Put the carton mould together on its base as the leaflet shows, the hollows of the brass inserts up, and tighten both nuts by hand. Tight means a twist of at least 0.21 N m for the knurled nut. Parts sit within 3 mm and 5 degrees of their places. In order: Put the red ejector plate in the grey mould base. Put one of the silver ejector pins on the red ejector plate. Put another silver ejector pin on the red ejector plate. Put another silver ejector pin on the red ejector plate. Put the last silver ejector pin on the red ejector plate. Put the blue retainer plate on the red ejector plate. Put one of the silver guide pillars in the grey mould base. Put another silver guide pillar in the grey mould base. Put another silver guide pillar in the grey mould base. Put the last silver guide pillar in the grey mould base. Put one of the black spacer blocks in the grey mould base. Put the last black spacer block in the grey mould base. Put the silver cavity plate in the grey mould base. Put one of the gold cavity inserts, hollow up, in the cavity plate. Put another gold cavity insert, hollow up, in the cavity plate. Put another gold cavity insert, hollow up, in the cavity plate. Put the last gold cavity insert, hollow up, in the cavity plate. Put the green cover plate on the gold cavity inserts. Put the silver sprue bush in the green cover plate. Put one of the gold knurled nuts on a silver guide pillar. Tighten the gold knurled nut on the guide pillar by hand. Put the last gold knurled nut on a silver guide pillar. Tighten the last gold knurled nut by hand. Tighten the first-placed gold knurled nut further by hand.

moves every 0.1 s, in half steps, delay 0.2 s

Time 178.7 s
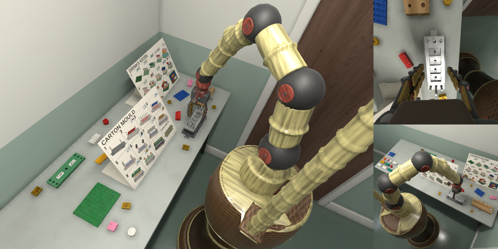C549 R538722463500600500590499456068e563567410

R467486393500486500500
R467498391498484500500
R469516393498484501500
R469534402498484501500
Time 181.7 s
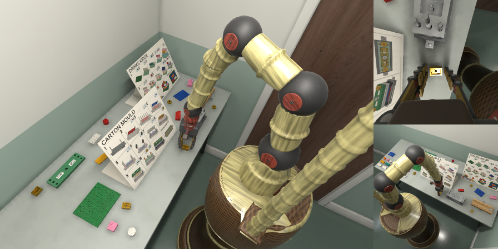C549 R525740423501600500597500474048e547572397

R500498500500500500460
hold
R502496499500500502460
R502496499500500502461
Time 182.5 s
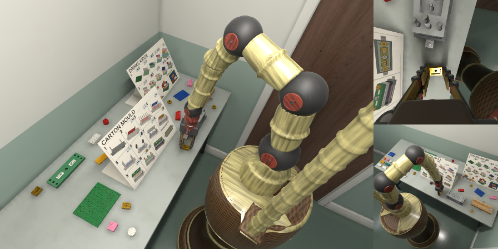C549 R525740423500600500597500474036e548572397

R502474500
R502448500
R502416507500504500500
R507398514500508500500
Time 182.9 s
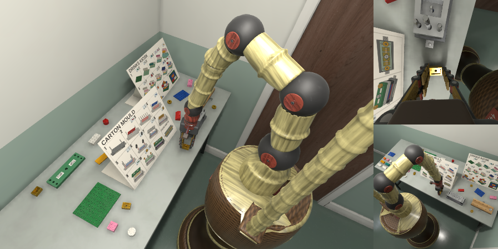C549 R525737423500600500597500474035e548571397

R509392531500512500500
R513402547499514498500
R519428573499514498500
R525456593499514498500
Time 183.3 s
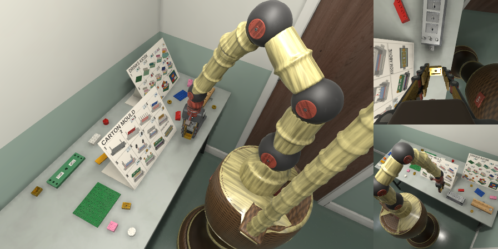C549 R526716427499600501595501468035e558557388

R530488602498514500500
R529510602500512500500
R525534576502510499500
R515548547504506499500
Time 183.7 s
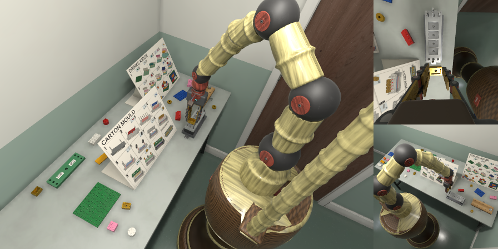C549 R531710447500600498591500459035e564555393

R508550518504504499500
R502542500
R501524496502500500500
hold
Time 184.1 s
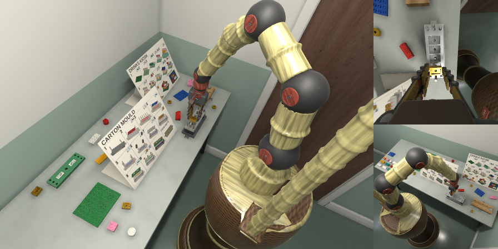C549 R534720456500600499589499455035e562563404

hold
hold
R500502498
R499506498
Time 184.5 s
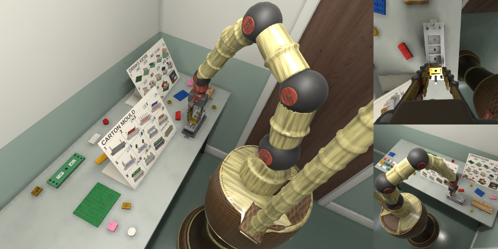C549 R534722456500600500589500455035e561565406

R499506496
R501502496
R503502497
R500502498
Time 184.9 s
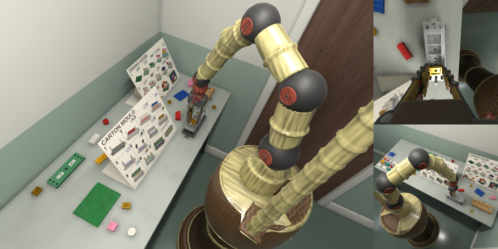C549 R534724456500600500589500455035e560566406

R500502498
R500502498
R500506498
R500506498
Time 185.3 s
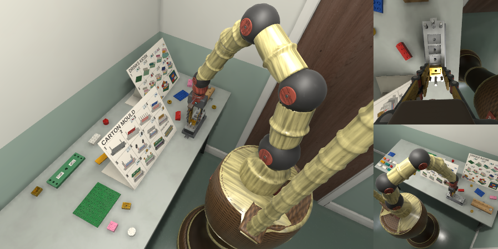C549 R534725456500600500589500455035e560566407

R500506498
R500504498
R501502496
hold
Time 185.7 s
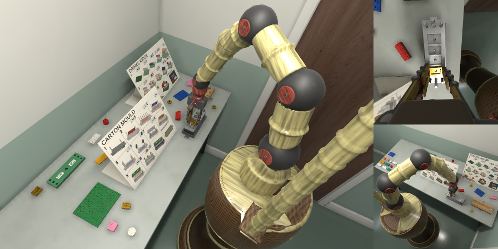C549 R534727456500600500589500455035e559568408

hold
R501498496500500500511
hold
hold
hold
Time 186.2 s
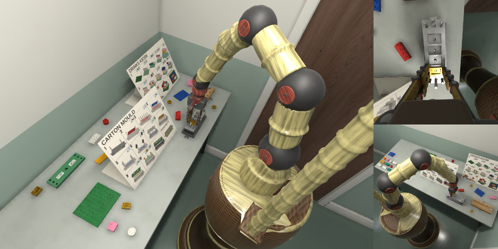C549 R534727456500600500589500455035e559568408

hold
hold
hold
hold
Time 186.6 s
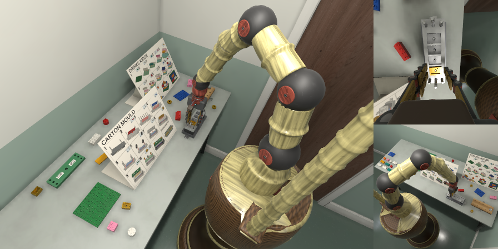C549 R534727456500600500589500455047e559568408

R500472498
R500444498
R496412499
R492396498500502500500
R483388502500510500500
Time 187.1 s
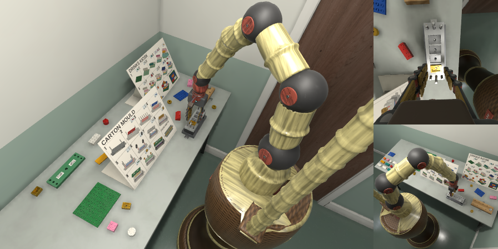C549 R534720456500600500589500455047e561564405

R475390500498518500500
R463392501498524500500
R450396504498528500500
R437406505498528500500
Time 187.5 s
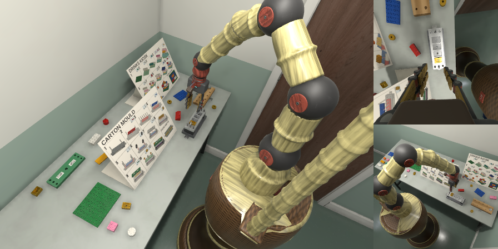C549 R530697456500600501585500447047e566553394

R424418506498528500500
R411432509500528500500
R403444509500528500500
R397460508500528500500
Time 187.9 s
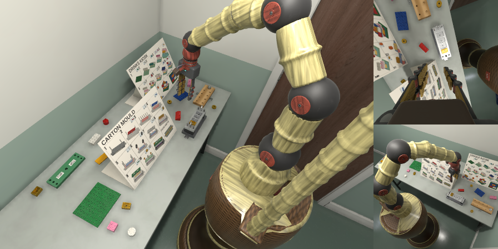C549 R515678458500600500572500431047e565548388

R393472509500528502500
R390484510500528502500
R390492510500528502500
R393504509500528502500
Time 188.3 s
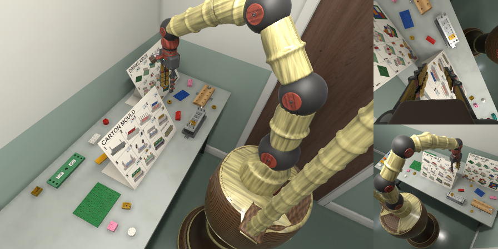C549 R492671460501600500556500417047e555550390

R393514509501528502500
R395528509501528502500
R401540509501526502500
R409556509501526502500
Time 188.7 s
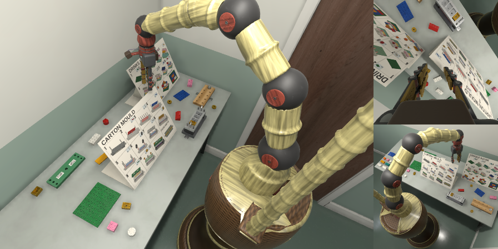C549 R469673462501600500537500407047e541558396

R420568509501528502500
R432582508501528504500
R445592507501528504500
R460600505501528502500
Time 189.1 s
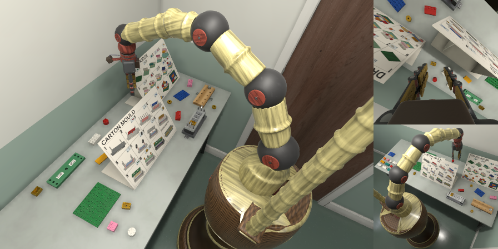C549 R449686464502600500517500402047e526573402

R470604503501526502500
R481608502501516502500
R491608502501508502500
R498606501
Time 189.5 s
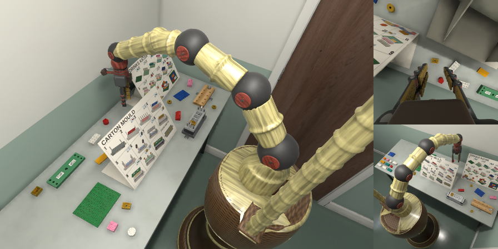C549 R440708465501600500498500400047e515589407

R501598502
R506576501
R508552500
R506522501
